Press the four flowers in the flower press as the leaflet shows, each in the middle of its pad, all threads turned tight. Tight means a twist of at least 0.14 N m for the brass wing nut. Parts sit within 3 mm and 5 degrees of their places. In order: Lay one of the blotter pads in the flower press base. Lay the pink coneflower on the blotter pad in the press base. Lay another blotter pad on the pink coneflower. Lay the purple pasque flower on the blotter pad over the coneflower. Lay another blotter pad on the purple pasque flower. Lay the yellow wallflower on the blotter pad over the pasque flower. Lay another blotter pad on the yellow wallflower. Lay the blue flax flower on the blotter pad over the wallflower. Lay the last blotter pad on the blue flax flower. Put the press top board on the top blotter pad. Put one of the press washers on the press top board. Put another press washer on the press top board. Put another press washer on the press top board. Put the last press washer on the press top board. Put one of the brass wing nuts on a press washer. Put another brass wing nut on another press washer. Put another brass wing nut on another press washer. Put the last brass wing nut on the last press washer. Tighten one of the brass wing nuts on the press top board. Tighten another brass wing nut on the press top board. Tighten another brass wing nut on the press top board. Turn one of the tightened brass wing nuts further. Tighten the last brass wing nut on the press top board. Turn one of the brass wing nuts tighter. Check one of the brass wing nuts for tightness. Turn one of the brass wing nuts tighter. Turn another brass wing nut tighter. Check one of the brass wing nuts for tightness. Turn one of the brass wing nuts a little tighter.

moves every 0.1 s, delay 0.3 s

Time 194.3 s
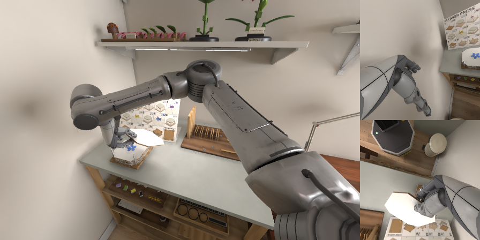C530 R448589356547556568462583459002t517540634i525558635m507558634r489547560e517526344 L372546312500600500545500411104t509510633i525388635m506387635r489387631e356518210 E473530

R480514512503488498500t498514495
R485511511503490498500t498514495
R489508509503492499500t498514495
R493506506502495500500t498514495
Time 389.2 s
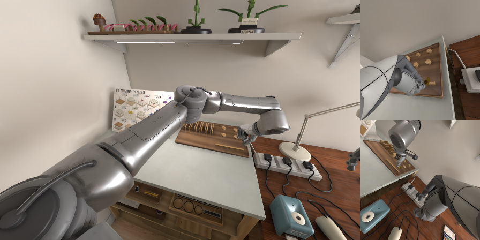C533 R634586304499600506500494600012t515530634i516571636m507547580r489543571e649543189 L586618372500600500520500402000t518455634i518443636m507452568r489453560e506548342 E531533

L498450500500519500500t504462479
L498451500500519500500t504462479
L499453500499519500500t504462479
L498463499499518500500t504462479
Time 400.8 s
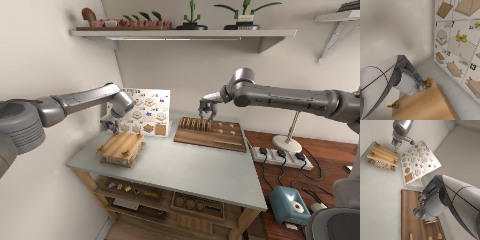C534 R532586377496600503427494568012t515530634i516571636m507547580r489543571e627542310 L409615387494600500598506479000t517456634i518444636m507452568r489453560e403545303 E483534

L498501499500511500500t503462479
L498501499500515500500t503462479
L497501499500518500500t503462479
L497501499500519500500t503462479
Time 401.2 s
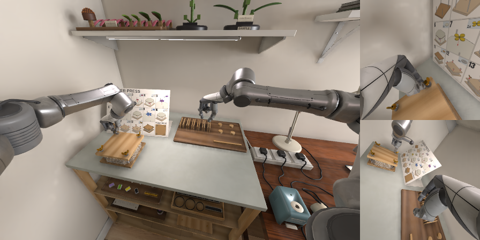C534 R532586377495600503427494568012t515530634i516571636m507547580r489543571e627542310 L408616387493600501596506473000t518456634i518444636m507452568r489453560e402545303 E483534

L497501500500519500500t503462479
L498499500500519500500t503462479
L498499499500519499500t503462479
L497499500500519499500t503462479
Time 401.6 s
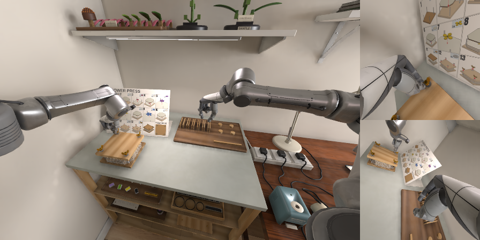C534 R532586377495600503427494568012t515530634i516571636m507547580r489543571e627542310 L408616387493600502586507450000t517456634i518444636m507452568r489453560e395543299 E483534

L497499500500519500500t503462479
L497498500501519500500t503462479
L498497500501517499500t503462479
L498496499500510499500t503462479
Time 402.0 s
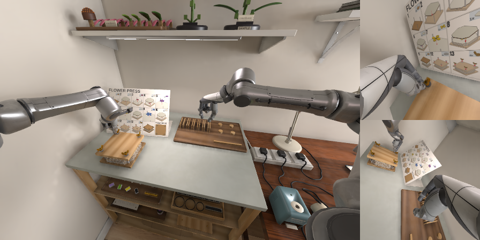C534 R532586377495600503427494568012t515530634i516571636m507547580r489543571e628542310 L407616388494600503569506428000t517456634i518444635m507452568r489453560e387542294 E483534

L498494499t503462479
Lt503462479
L500495499t503462479
Lt503462479
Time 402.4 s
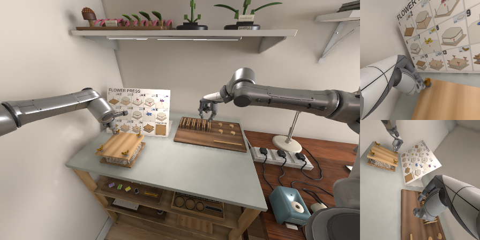C534 R532586377496600503427494568012t515530634i516571636m507547580r489543571e628542309 L407616388495600504554506416000t517456634i518444635m507452568r489453560e382542290 E483534

Lt503462479
Lt503462479
Lt503462479
Lt502474488i506530484
L500498498t500494498i501507497
L500499498t500501500i500499500
L500500498
Li500500499
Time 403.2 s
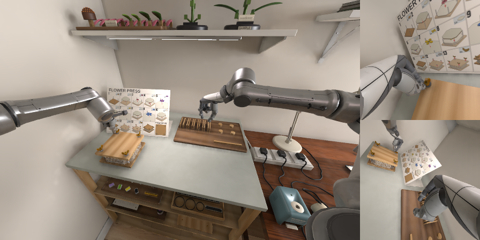C534 R532586377496600503427494568012t515530634i516571636m507547580r489543571e628542309 L406615388495600505554507416000t517457634i518444635m507452568r489453560e382542290 E483534

L500498498t500501500i500500499
L500495498t500503499i500498499
L499489497t499507500i499493500m500501505r500502504
L499484496t498510500i498488499m500501504r500501505
L498482494i499489500m500501508r500501506
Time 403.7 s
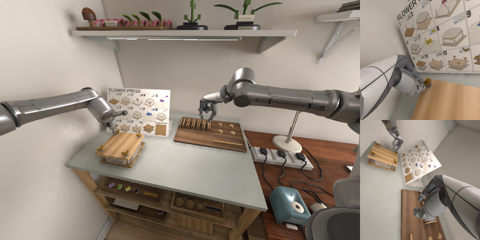C534 R532586377496600503427494568012t515530634i516571636m507547580r489543571e628542309 L407615388495600505554507416000t517458634i518440636m507452568r489453560e382542290 E483534

L498486494i499494500r500501506
L499492496m500499504r500501505
Li500501500m500500502r500502504
Lm500500502
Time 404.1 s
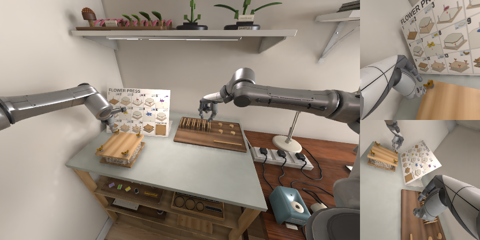C534 R532586377496600503427494568012t515530634i516571636m507547580r489543571e628542310 L406610387495600505554507416010t516468634i516430635m507453573r489455565e381539288 E483534

Lm500501503
Lm500500502r500500501
Lm500500502
hold
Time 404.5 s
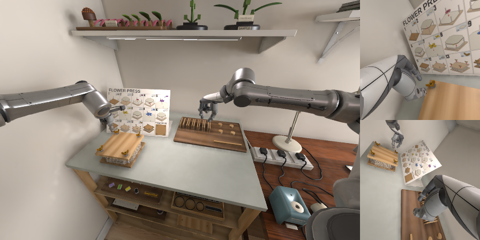C534 R532586377496600503427494568012t515530634i516571636m507547580r489543571e628542310 L406608387495600505554506416012t515469634i516429635m507453578r489457571e380538288 E483534

hold
Lt500499500i500499501
Lt502487500i499481501m499500509r500500503
Lt506464494i501456496m497481541r499498524
Lt511442479i504433480m495430554r496463555
Lt512442471i507440473m496393527r492406543
Lt509461474i510461474m500400489r493395511
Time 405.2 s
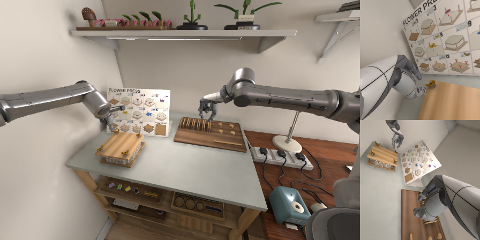C534 R532586377496600503427494568012t515530634i516571636m507547580r489543571e628542310 L406608387495600505554506416011t516463634i516418636m507454586r489457574e380538288 E483534

Lt504483486i509483486r496427483
Lt502493493i505498499m502489492r499473483
Lt500501499i498514513m501516511
Lt498515499i490548529m500560522r501531517
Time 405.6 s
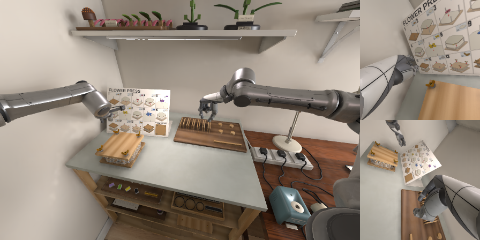C534 R532586377496600503427494568012t515530634i516571636m507547580r489543571e628542310 L406608387495600505554506416039t529401607i525350609m503343620r482361620e380538288 E483534

Lt495535493i490580527m501600494r505585510
Lt493550484i496585512m502592458r508603470
Lt495537486i500554500m502554450r507573448
Lt498520485i502525497r503525453
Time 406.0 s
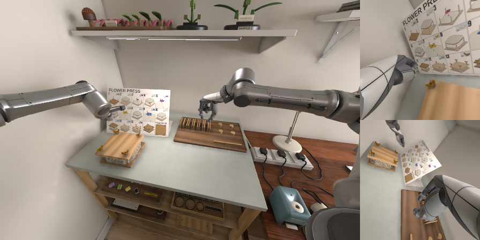C534 R532586377496600503427494568012t515530634i516571636m507547580r489543571e628542310 L406608387495600505554506416012t529405603i521376629m504377634r482366622e380538288 E483534

Li500505499m501502492
Lt500504497i500505499m500501494r500500492
Rt500501500i500502500 Lm500500495
Rt502513500i500516501m500498508r500500503
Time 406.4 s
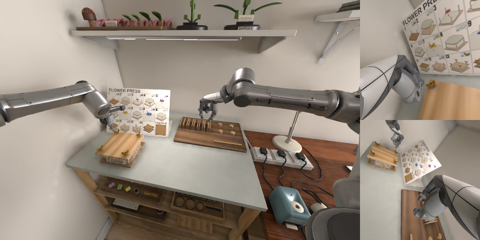C534 R532586377496600503427494568012t515530634i516571636m507547580r489543571e628542310 L406608387495600505554506416000t523450588i518443636m506453586r489457576e380538288 E483534

Rt506535494i500546495m498516540r499502524
Rt512559479i504568480m495567554r496537555
Rt512558471i507562472m495613523r493593544
Rt510543471i510536478m500596495r493610506
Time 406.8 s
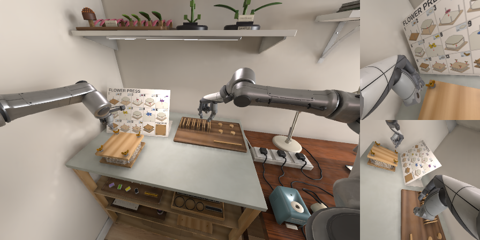C534 R532586377496600503427494568010t516537634i516580637m507546585r489543573e628542310 L406608387495600505554506416000t523452587i519448635m506453581r489457571e380538288 E483534

Rt505520483i509514489
Rt501504497i506505496m503512491r499519489
Rt499494504i498487512m500493505r500498502
Rt497481502i490453528m499442519r502463520
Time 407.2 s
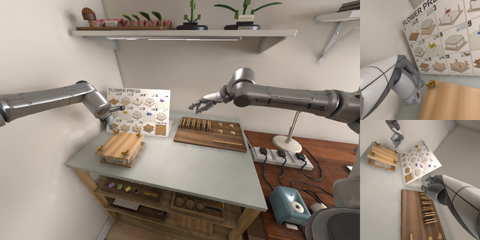C534 R532586377496600503427494568035t529600606i524649611m503655621r482641618e628542310 L406608387495600505554506416000t523452587i519448635m506453581r489457571e380538288 E483534

Rt495464490i490419528m501399494r505416506
Rt495455480i495422513m503404459r507403469
Rt496460478m502447450r506433444
Rt497465474r503476454
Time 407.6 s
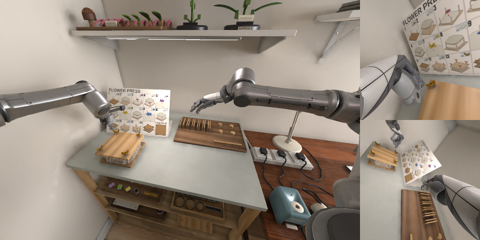C534 R532586377496600503427494568014t528593609i520623630m504624634r483630624e628542310 L406608387495600505554506416000t523452587i519448635m506453581r489457571e380538288 E483534

Rt497467473i504471497m500498492
Ri504471496m500499497r500499494
R498498499t498471467i503479496m500499497
R494495499500502501500t500484475i501489497
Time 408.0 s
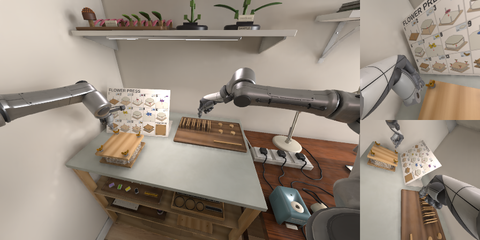C534 R532586377496600503427494568000t525579619i514585639m506548586r489544575e628542310 L406608387495600505554506416000t523452587i519448635m506453581r489457571e380538288 E483534

R487491499500504502500t499492493i501494498m500499497
R476488498501507503500t500497496m500500498
R466488495501509504500
R456492491501511506500m500501499
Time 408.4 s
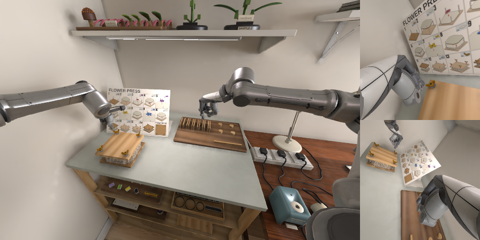C534 R531585377495600503428494569000t522548591i518559635m506547583r489543571e627542310 L406608387495600505554506416000t523452587i519448635m506453581r489457571e380538288 E483534

R450497488502512506500t500501499
R448503485502513506500
R448508483502512505500
R449511482502512505500
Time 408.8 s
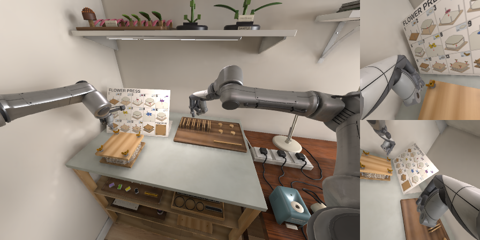C534 R515581375488599505439489579000t522546588i518555633m506547581r489543571e621546318 L406608387495600505554506416000t523452587i519448635m506453581r489457571e380538288 E483534

R449513481502511505500e450524529
R449514481502510504500e447523526
R449515481502509503500e443523523
R450517482503508502500t500501500e439522519
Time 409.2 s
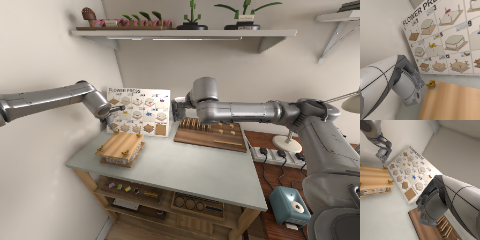C534 R494585369483598511455483588000t522547587i518555633m506547580r489543571e604556331 L406608387495600505554506416000t523452587i519448635m506453581r489457571e381538288 E483534

R450517482503507501500e439519515
R450517482503506500500
R450518482504505500500
R450518483505504499500
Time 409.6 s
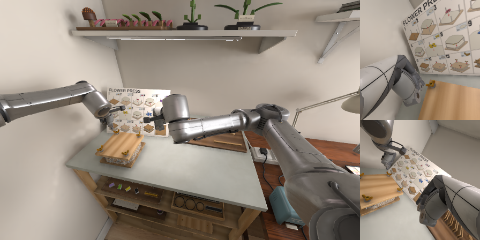C534 R472592362480597516468478592000t522547587i518555633m506547580r489543571e581565341 L406608387495600505554506416000t523452587i519448635m506453581r489457571e381538288 E483534

R451518484505502498500e443509498
R451517485505501498500e442505494
R451516487505501498500e445505491
R453515490506500497500e449503489
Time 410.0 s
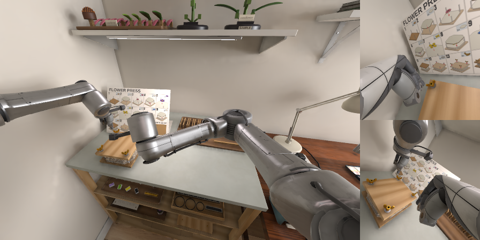C534 R451599355483596523474473593000t522548587i518555633m506547580r489543571e554572344 L406608387495600505554506416000t523452587i519448635m506453581r489457571e381538288 E483534

R457512494505499497500
R465508498504499498500
R475505501503499499500
R485501503503499500500
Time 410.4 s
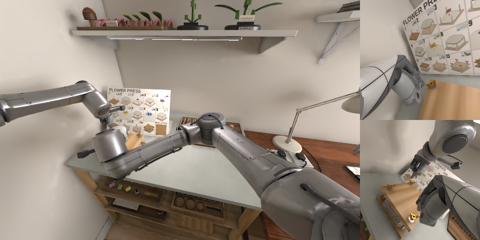C534 R431607351488595530473468591000t522548587i518555633m506547580r489543571e531574340 L406608387495600505554506416000t523452587i519448635m506453581r489457571e381538288 E483534

R492499503
hold
hold
hold
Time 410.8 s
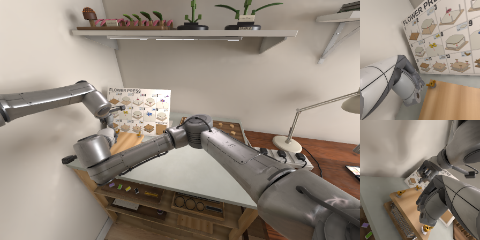C534 R420609352490593534472464589000t522548587i518555633m506547580r489543571e519574336 L407608387495600505554506416000t523452587i519448635m506453581r489457571e381538288 E483534

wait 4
R503499500
hold
hold
hold
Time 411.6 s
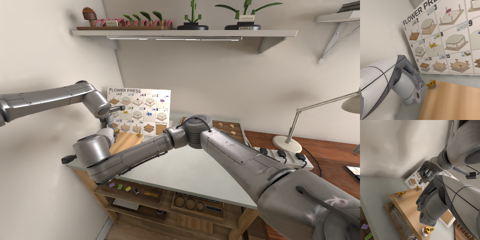C534 R420609352489593534472464589000t522548587i518555633m506547580r489543571e519574336 L406608387495600505554506416000t523452587i519448635m506453581r489457571e381538288 E483534

L504493499500499500500
L510487499500497500500
R502499500 L521482499501495500500
L532480498501492500500
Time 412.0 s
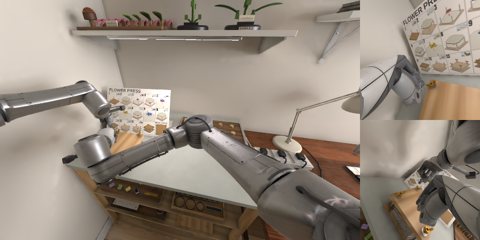C534 R420609352489593534472464589000t522548587i518555633m506547580r489543571e519574336 L407608387495600505554506416000t523452587i519448635m506453581r489457571e381538288 E483534

L544483497501490501500
L552491495502489502500
L553503494503488503500
R501499499 L549512493503488503500
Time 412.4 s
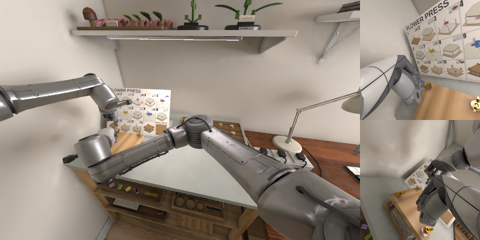C534 R421609352489593534472464589000t522548587i518555633m506547580r489543571e519574336 L416601386495600505562507422000t523452587i519448635m506453581r489457571e386534291 E483534

L539518493503489504500
L529518494503491504500
L517514496502494503500
L509509497501496502500
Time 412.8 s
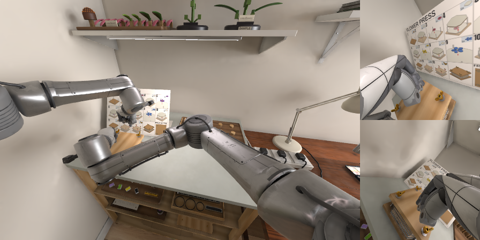C534 R420609352489593534472464589000t522548587i518555633m506547580r489543571e519574336 L436603384491599509574513434000t523452587i519448634m506453581r489457571e400533300 E483534

L503504498
L501501498
hold
hold
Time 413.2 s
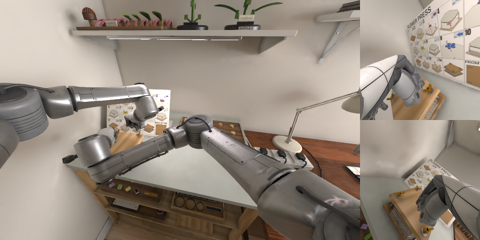C534 R420609352489593534472464589000t522548587i518555633m506547580r489543571e519574336 L443609383486598510579517441000t523452587i519448634m506453581r489457571e410536304 E483534

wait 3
L501499499
hold
hold
R501506499 L503503499
R501514498500499500500e500505499 L506506498501501500500
R501517498 L507506497
R500515499 L507505496
